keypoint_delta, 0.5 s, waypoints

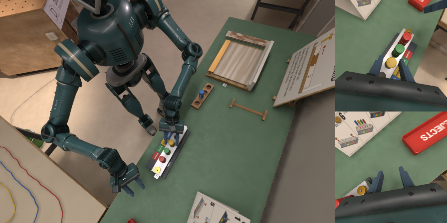R -230 729 -32, 34 77 -54, -84 -1 -54, 43. L -77 736 175, -11 78 -62, -98 -1 17, 43. Base. Camera 1663, -12 90 42, 99 13 0

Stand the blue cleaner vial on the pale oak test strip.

R500500500496500498504500502 L539463567501502502501501502 B500500500
